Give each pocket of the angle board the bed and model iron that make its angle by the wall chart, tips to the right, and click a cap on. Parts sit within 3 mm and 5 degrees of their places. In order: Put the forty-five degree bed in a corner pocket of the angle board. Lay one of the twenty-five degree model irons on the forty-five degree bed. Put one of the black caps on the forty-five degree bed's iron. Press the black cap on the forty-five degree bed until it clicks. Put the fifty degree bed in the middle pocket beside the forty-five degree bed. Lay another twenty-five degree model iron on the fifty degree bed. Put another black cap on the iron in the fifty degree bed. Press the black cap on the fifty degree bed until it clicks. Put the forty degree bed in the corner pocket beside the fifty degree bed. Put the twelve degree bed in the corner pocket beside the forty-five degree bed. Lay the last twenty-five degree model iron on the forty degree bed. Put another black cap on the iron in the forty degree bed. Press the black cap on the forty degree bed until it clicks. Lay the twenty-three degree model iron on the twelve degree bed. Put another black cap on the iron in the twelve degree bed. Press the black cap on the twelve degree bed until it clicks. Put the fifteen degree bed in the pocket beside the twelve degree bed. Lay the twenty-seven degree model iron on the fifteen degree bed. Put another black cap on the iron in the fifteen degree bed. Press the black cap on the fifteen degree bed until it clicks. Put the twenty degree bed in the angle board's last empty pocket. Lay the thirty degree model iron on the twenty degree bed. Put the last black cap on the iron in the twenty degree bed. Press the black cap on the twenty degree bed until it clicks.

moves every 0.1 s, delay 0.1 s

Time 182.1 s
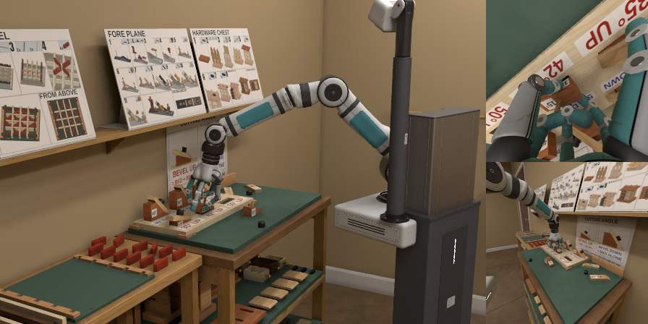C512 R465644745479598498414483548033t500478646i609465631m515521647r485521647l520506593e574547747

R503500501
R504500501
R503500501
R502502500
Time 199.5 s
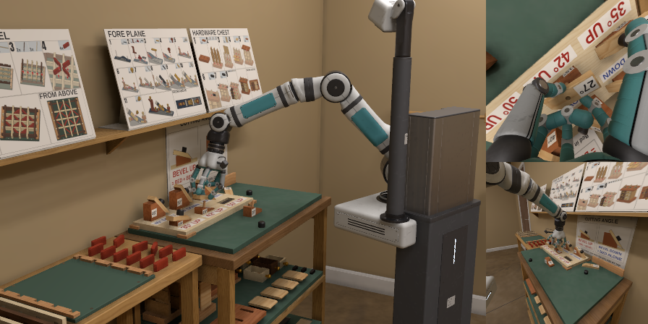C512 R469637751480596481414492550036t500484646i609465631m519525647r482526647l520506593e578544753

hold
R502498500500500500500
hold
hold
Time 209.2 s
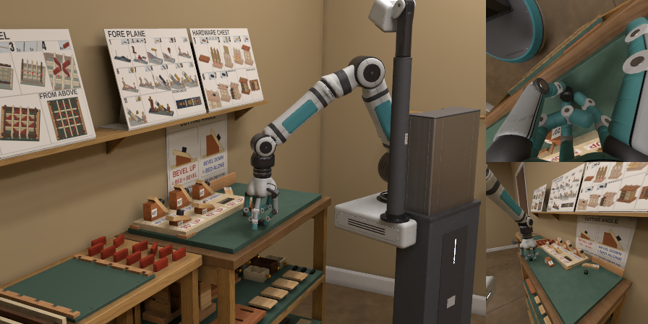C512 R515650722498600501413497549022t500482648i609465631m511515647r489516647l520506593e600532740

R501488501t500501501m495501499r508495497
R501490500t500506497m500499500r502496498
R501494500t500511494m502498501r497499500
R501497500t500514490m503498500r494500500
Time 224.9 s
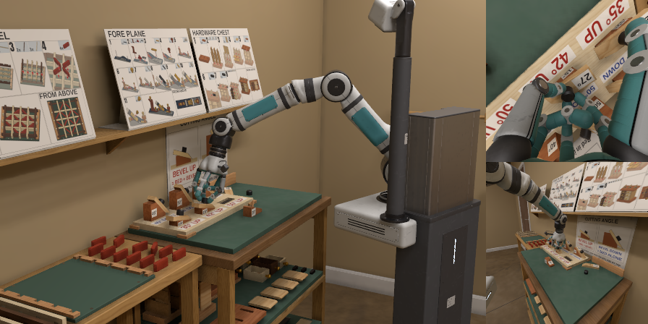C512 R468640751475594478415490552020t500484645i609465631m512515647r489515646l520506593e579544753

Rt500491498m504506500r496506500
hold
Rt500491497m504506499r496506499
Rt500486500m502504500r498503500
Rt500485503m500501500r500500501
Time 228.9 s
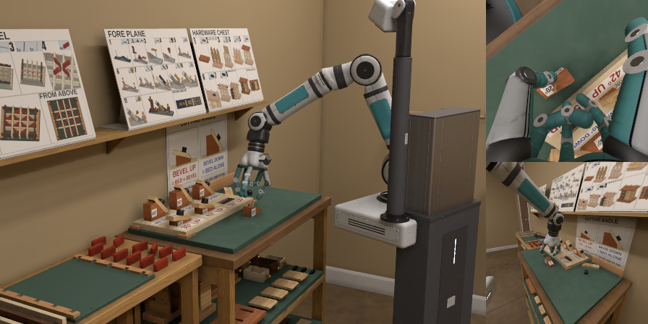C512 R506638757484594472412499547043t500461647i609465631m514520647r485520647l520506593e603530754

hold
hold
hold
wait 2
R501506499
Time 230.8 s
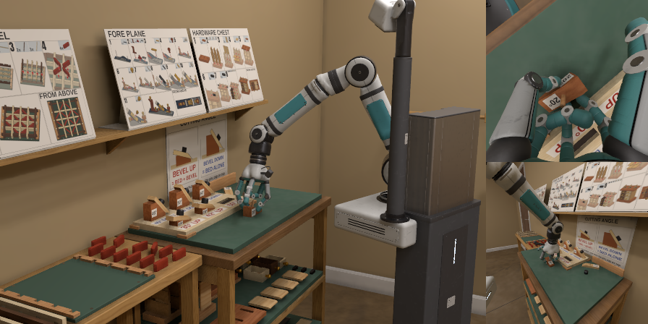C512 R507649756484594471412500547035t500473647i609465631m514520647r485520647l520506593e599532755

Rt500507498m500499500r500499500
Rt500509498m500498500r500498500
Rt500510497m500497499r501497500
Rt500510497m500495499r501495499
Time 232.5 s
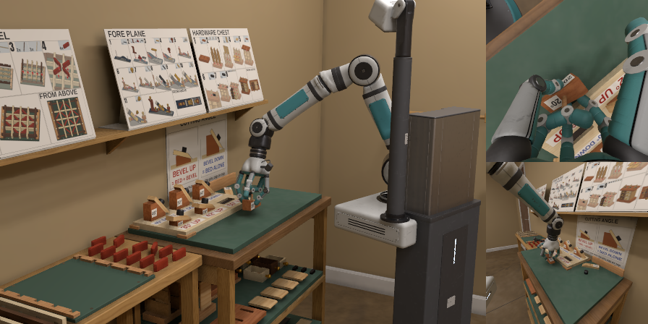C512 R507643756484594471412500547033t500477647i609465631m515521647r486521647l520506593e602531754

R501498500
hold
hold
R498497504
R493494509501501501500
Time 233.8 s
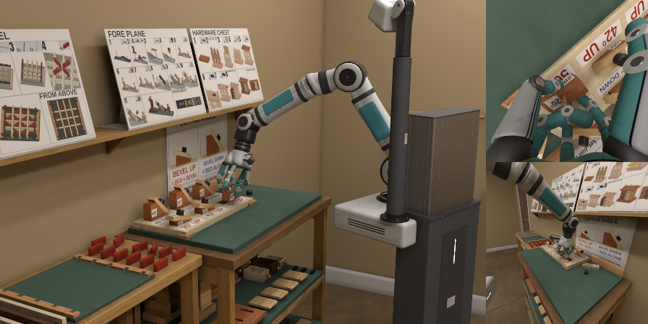C512 R488640776474593473414490550033t500477647i609465631m515521647r486521647l520506593e591537761

R492502510500500503500
R496501507
R499501503501501501500
R500501501
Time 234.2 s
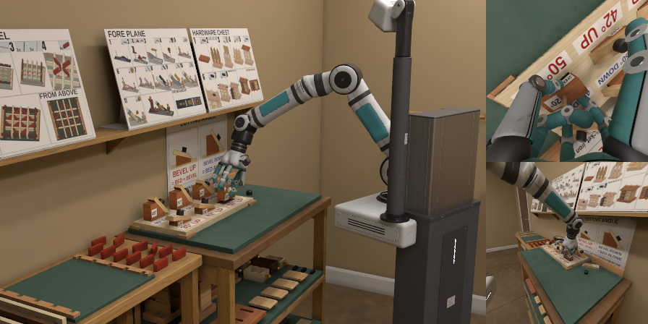C512 R484642780471592473414487550033t500477647i609465631m515521647r486521647l520506593e588539764

hold
hold
R501499500
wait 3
R501500500500499501500
R501502500
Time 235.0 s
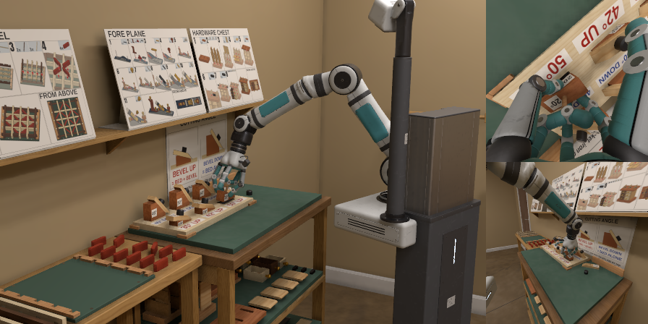C512 R483642780471592475414487550033t500477647i609465631m515521647r486521647l520506593e588539764

R501503500
R501502500
R503501500
R504500500
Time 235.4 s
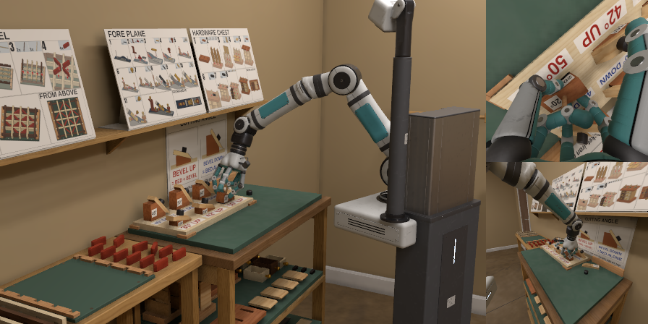C512 R483644780470592474414486549033t500477647i609465631m515521647r486521647l520506593e587539764

R503500500
R502501500
R500502500499500498500
R499503500499500495500
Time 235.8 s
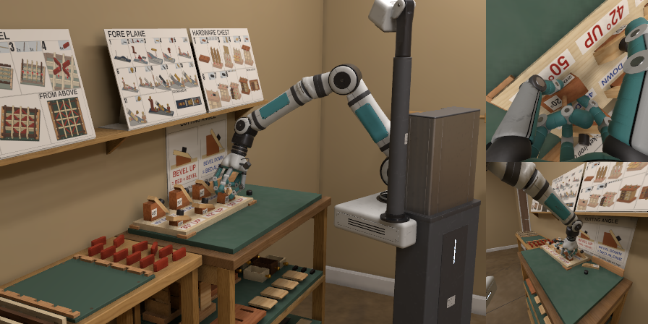C512 R484644780470592474414486549033t500477647i609465631m515521647r486521647l520506593e588539764

R498503500499500493500
R498502500500500493500
R499500500500500496500
hold
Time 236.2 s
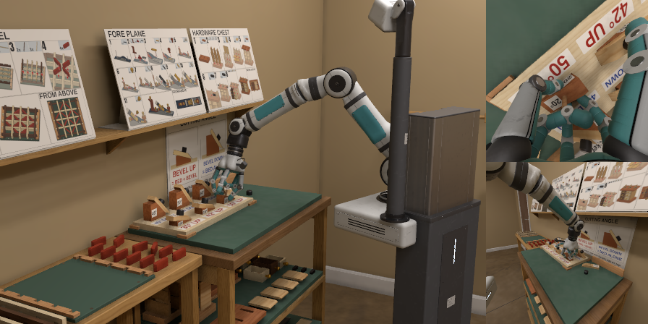C512 R483646780479594473413494549033t500477647i609465631m515521647r486521647l520506593e583542765

hold
Rt500490500m503505500r497504500
Rt500489498m505507500r495507500
Rt500491497m504506499r496506499
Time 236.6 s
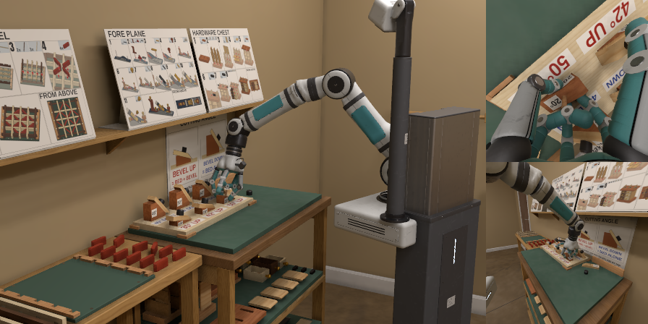C512 R483646780480594473413495549036t500474647i609465631m516521647r485521647l520506593e583543765

Rt500493499m503504500r497504500
Rt500499501m499500500r499500500
Rt500502502m499499500r500499500
hold
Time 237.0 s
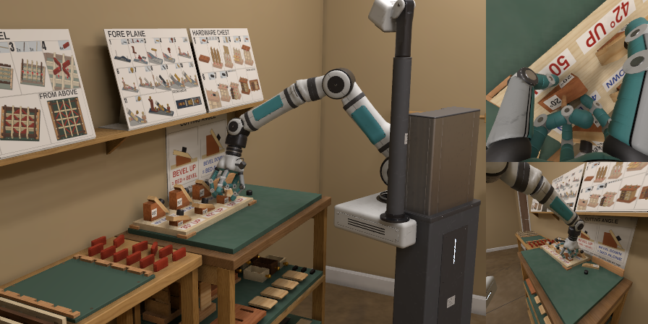C512 R483646780480594473413495549050t500466646i609465631m519526647r481526647l520506593e583543765

Rr501499500
hold
Rm500499500
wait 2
R502494502
R503489503
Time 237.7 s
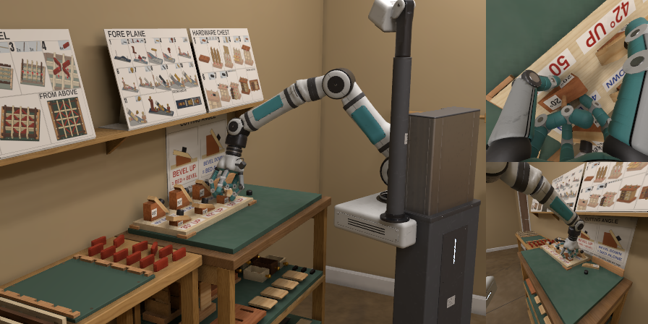C512 R483646780480594473413495549046t500469646i609465631m518525646r482525647l520506593e583543765

R505487504500502499500
R507489505500506497500
R509492507501511496500
R513493508501516494500
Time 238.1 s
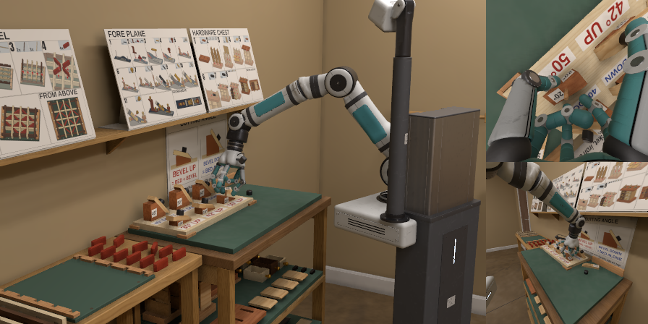C512 R485642782481595475416498555045t500469646i609465631m518525646r482525647l520506593e585541765

R516492510501522493500
R517493512501526492500
R517494513502527492500
R516496514502527493500
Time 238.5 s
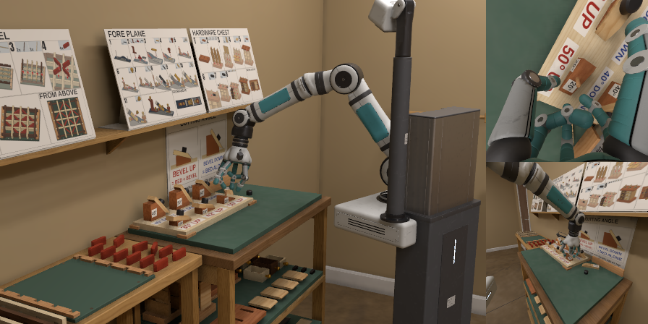C512 R491639787483597482439504579045t500469646i609465631m518525646r482525647l520506593e589539764

R514496515503528494500
R512497515503528494500
R510498516503528495500
R509499517504528496500
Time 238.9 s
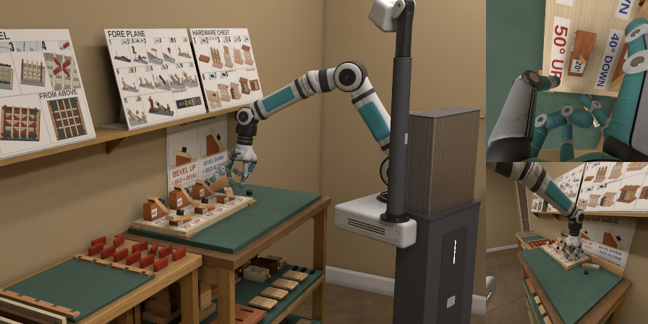C512 R496638793487599492476505597045t500469646i609465631m518525646r482525647l520506593e592537763

R509499518504528496500
R508499518504528497500
R507500518504528498500
R507501518505528499500
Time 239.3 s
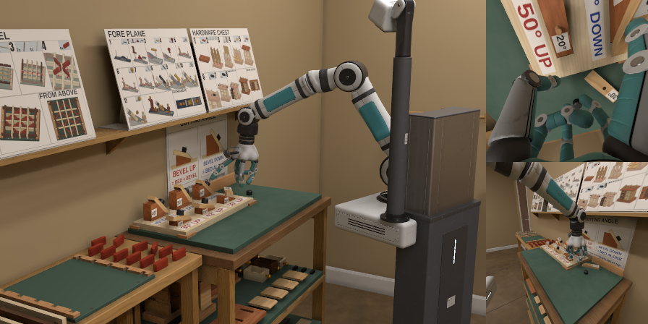C512 R499638802491600502518499598045t500469646i609465631m518525646r482525647l520506593e592537764

R506502519506528500500
R505502520506528500500
R504503520505528501500
R502504521506528502500
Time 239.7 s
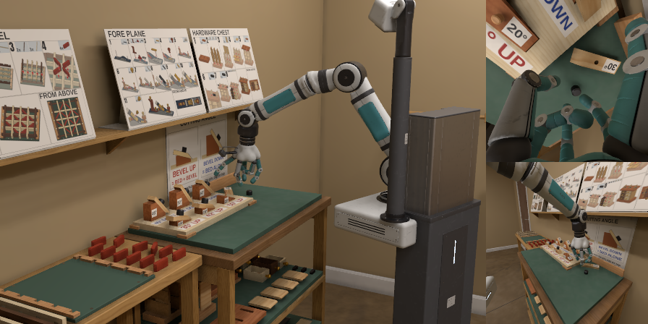C512 R501639810495599513556492582045t500469646i609465631m518525646r482525647l520506593e591537765

R500505522506528503500
R498504522506528503500
R497505523506527503500
R496506522506524503500
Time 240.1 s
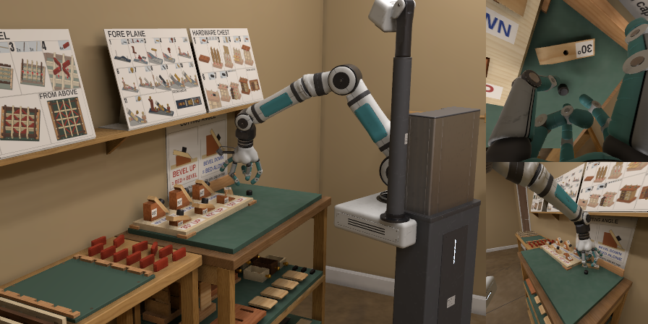C512 R501642820498597523585490552045t500469646i609465631m518525646r482525647l520506593e588540767

R496506519505520503500
R497504516505517503500
R498503511504512502500
R499503507502507502500
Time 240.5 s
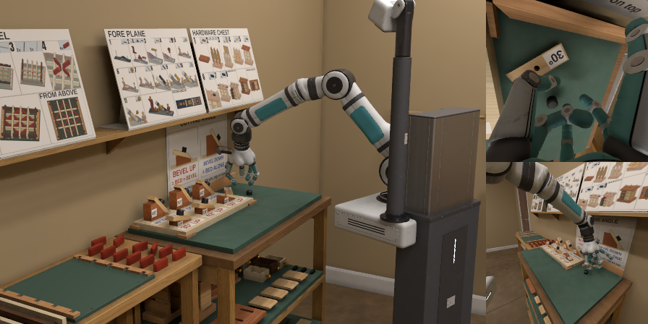C512 R499644828502596529596490525045t500469646i609465631m518525646r482525647l520506593e583544770

R500501503501503501500
hold
hold
R501499500
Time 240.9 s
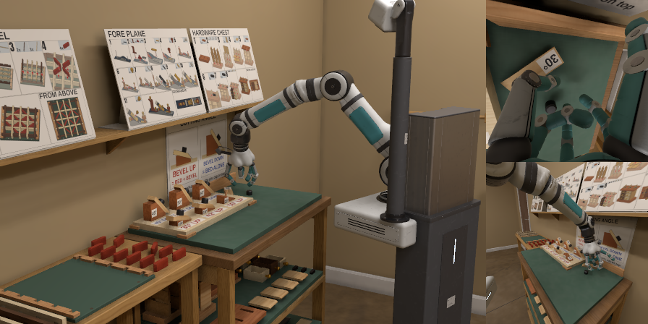C512 R498645829502595531597491520045t500469646i609465631m518525646r482525647l520506593e582545771

Rt500486500
Rt500476503
Rt500474503
Rt500474500
Rt500477498
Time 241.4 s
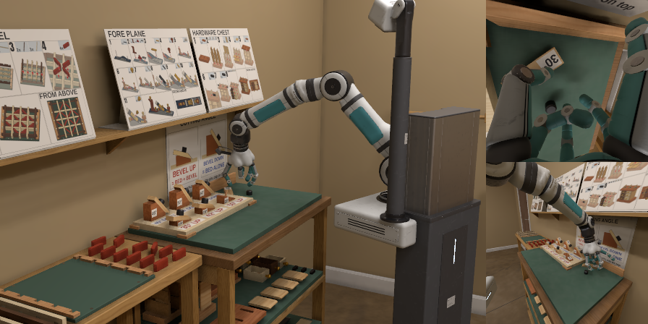C512 R498645829502595531597491521059t500448649i609465631m518525646r482525647l520506593e582545771

Rt500481498
Rt500488499
Rt500492500
Rt500493500
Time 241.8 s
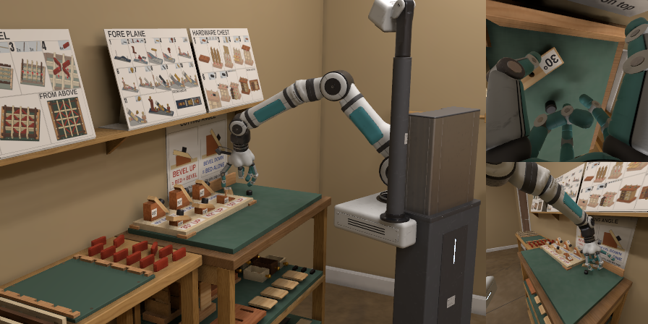C512 R498645829502595531597491521075t500424647i609465631m518525646r482525647l520506593e582545771

Rt500493500
Rt500493499
hold
hold
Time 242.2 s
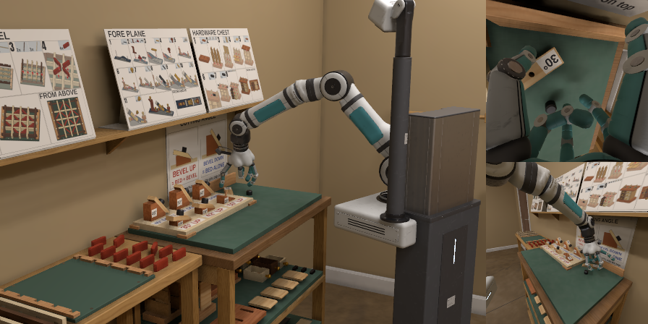C512 R498645829502595531597491521081t500416647i609465631m518525646r482525647l520506593e582545771

R501504500
R501509500500501500500
R502511500
R504509500
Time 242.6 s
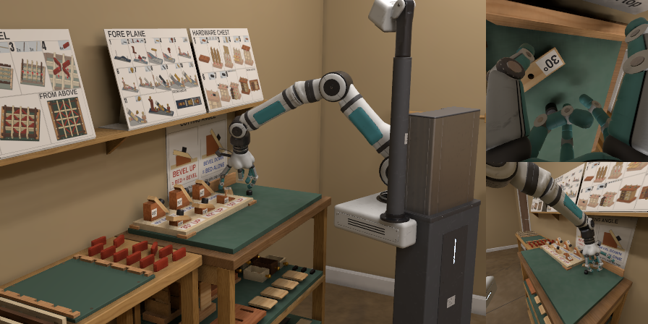C512 R498648829503595530598491520083t500413646i609465631m518525646r482525647l520506593e581546771

R508505499
R512501498500500501500
R513498498
R513498498
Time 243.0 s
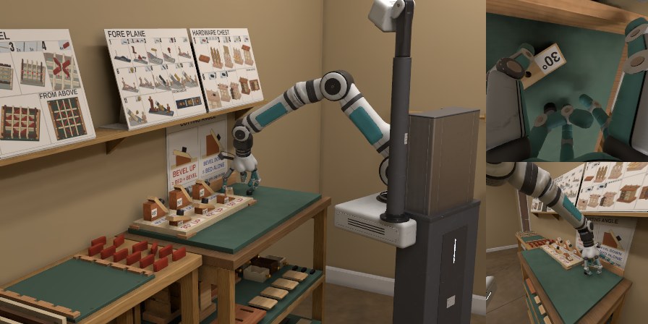C512 R501650829502595531598491520083t500413646i609465631m518525646r482525647l520506593e582545771

R512499498
R513499498
R512499498
R510499499t500499500
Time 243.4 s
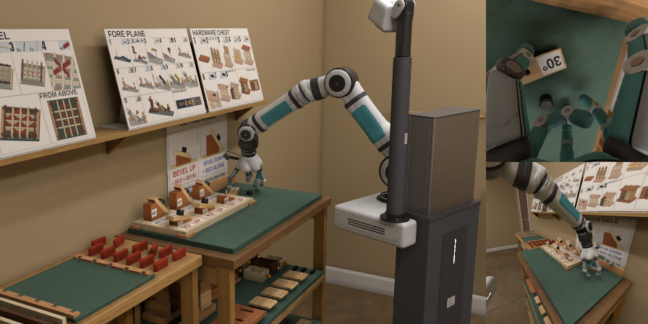C512 R506650828502595531598491520083t500413646i609465631m518525646r482525647l520506593e585542770

R507500499
R503499500
hold
Rt500501500
R501498500
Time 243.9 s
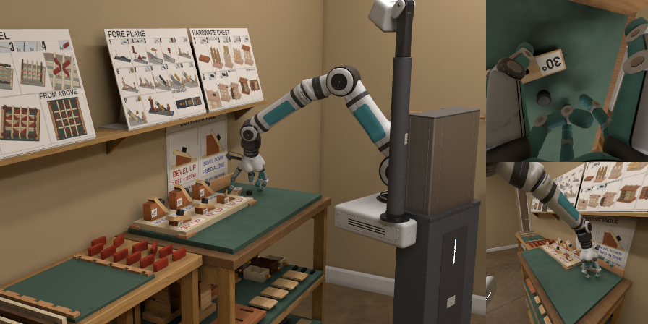C512 R508650828502595530598491520084t500412646i609465631m518525646r482525647l520506593e587541770

R500497500
R499495500500500499500
R499491500
R500488500500500500500
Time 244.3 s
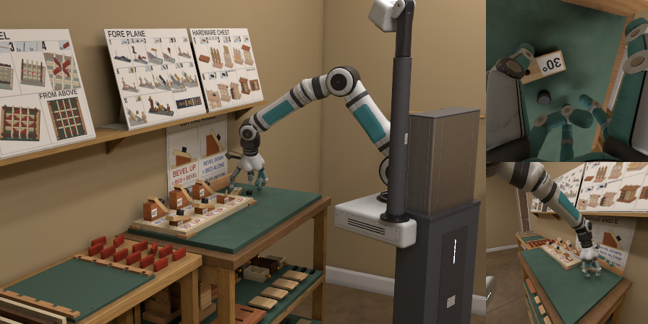C512 R507649828503595530598490520083t500413646i609465631m518525646r482525647l520506593e587541770

R501488499500501501500
R499490497499502502500
R496493493497504503500
R494496490495506504500
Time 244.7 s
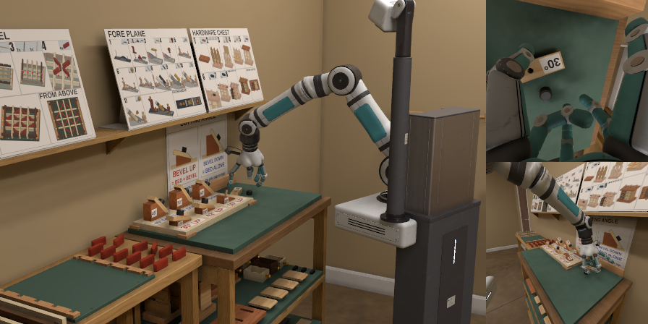C512 R507645827502596529598493518083t500413646i609465631m518525646r482525647l520506593e588540769

R492497488494508506500
R489497487493510508500
R486498489493510508500
R484500491493510507500
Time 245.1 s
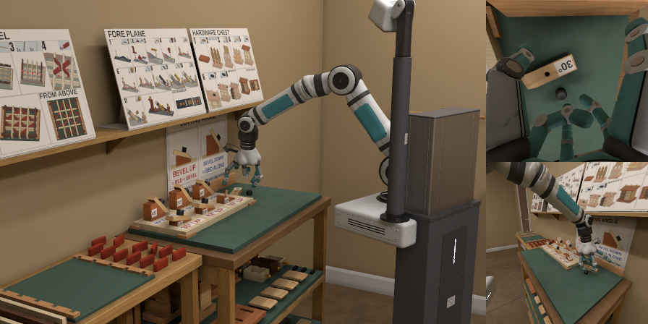C512 R502644822496598521600503505083t500413646i609465631m518525646r482525647l520506593e588540769

R485503494492510506500
R486504497492510506500
R489505499493508504500
R492504499495506503500
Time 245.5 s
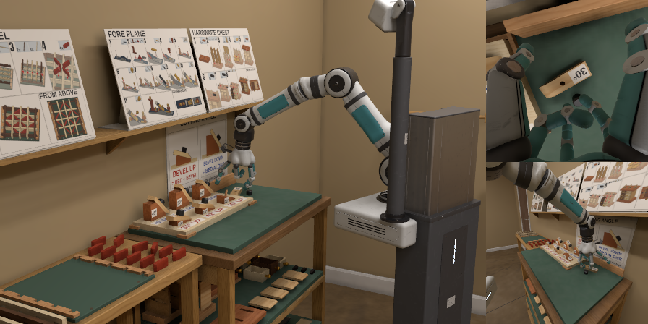C512 R495646819490599511599511490083t500413646i609465631m518525646r482525647l520506593e585543771

R495503499497504502500
R498502499498502502500
R499501500498501501500
R500501500
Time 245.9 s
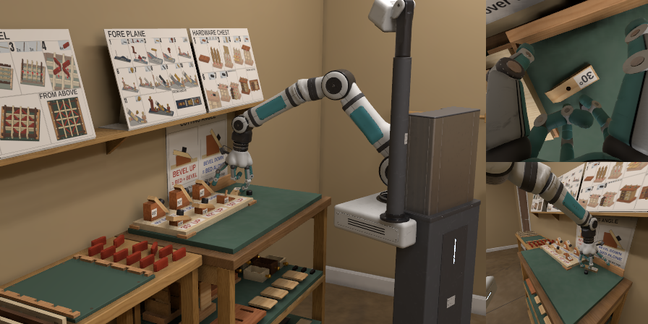C512 R492648819489599507598512484083t500413646i609465631m518525646r482525647l520506593e583544772

hold
hold
hold
R501499500500501500500
hold
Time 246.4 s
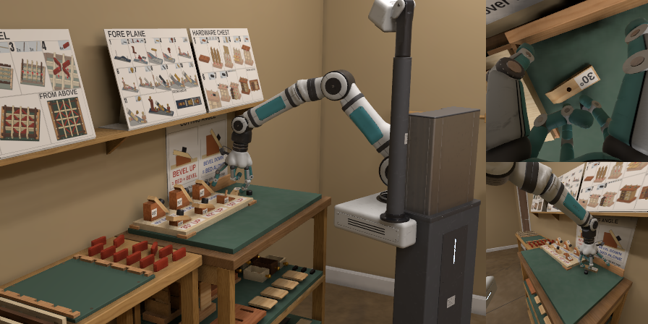C512 R492648819489599506598512484083t500413646i609465631m518525646r482525647l520506593e583545773

hold
hold
R502501500499500499500
R501504500497501496500
R500506501496501494500
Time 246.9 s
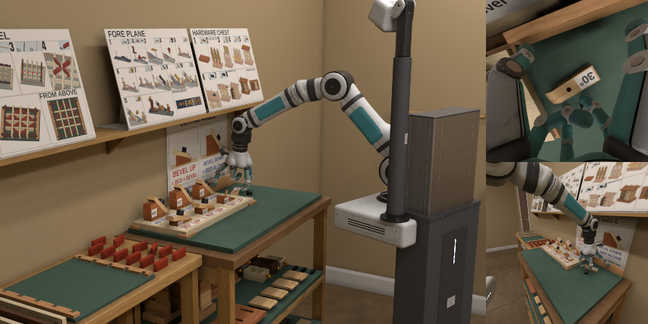C512 R492649819490599505598510483083t500413646i609465631m518525646r482525647l520506593e582545773

R500507501496500493500
R500505500497500495500
R498503500498500497500
R499501500
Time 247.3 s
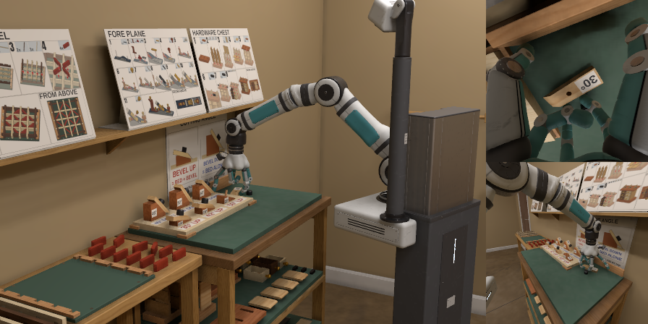C512 R492652819499600500598501482083t500413646i609465631m518525646r482525647l520506593e578550775

hold
hold
hold
Rt500518503
Rt500531505
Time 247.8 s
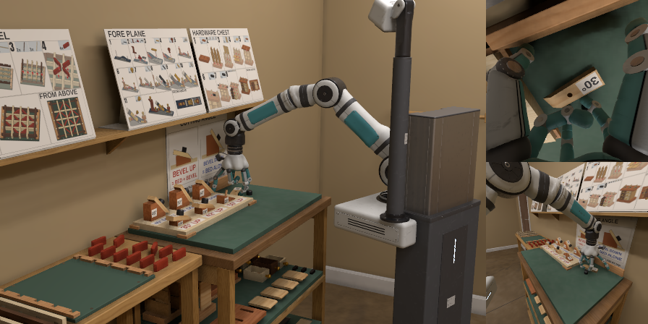C512 R491652819500600500598500482083t500413646i609465631m518525646r482525647l520506593e576552776

Rt500531504
Rt500525502
Rt500523500
Rt500523498
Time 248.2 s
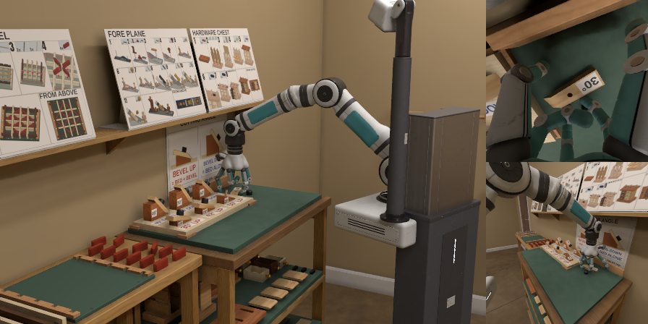C512 R491652819499600500598501482062t500444651i609465631m518525646r482525647l520506593e577552776

Rt500524497
Rt500523495
Rt500520496
Rt500517496
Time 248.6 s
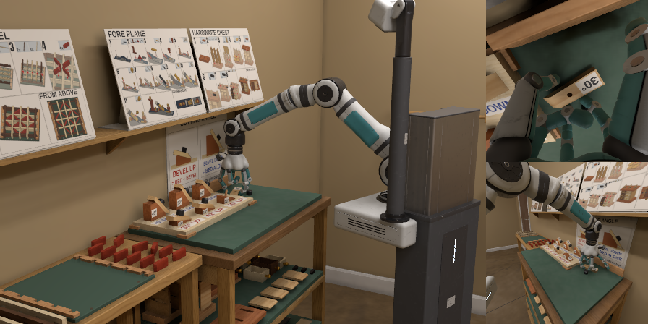C512 R491652819499600500598501482044t500471649i609465631m518525646r482525647l520506593e577552776

Rt500510498
Rt500507499
R501498500t500506499r499497499
R501496500502500503500m499496499r499495498
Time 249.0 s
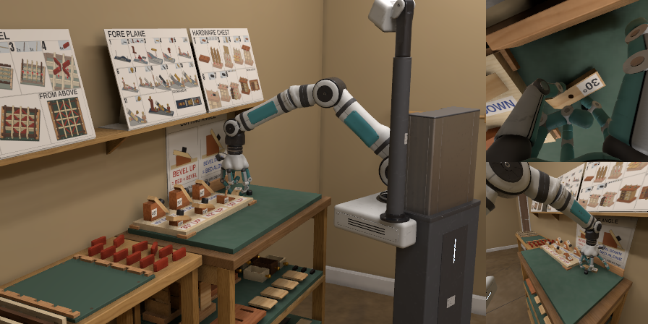C512 R491652819499600500598500482037t500484647i609465631m518526647r482527647l520506593e576552776

R502492499503500506500t500505497m499495499r499492497
R502488499505500508500t500504496m499493498r499491496
R502487500506500510500t500504495m499491498r500490497
R502488499505500509500
